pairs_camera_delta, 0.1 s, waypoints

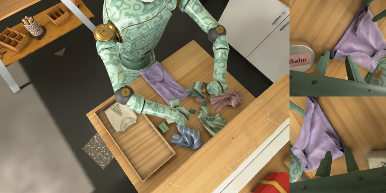R 166 49 1028, -5 -22 97, 19 95 23, 30. L 277 -25 1055, -50 11 86, -76 -54 -37, 38. Base. Camera 1011, -1 -34 -94

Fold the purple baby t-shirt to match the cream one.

R: position x=-1 y=-4 z=+2 rotation rx=-0.1 ry=+0.3 rz=+0.3 | L: position x=-4 y=-2 z=+2 rotation rx=-0.1 ry=-0.2 rz=-0.3 | base forward=+0 left=+0 turn_left=+0.0
